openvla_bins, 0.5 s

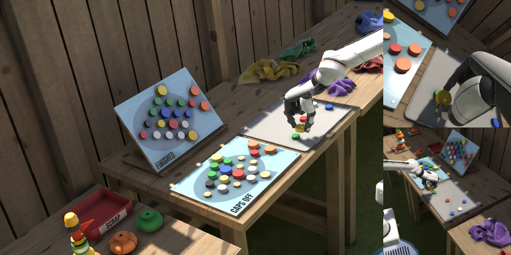R 396 -8 1729, 17 86 49, -67 -27 69, 19, tips 22 38 177, 22 94 178, 9 63 91, -14 59 81, -31 59 74. Base. Camera 1764, -16 -87 -47

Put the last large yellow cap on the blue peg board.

72 167 67 119 81 104 9 127 125 128 127 132 128 128 128 134 128 127 133 129 127 133 128 128 128
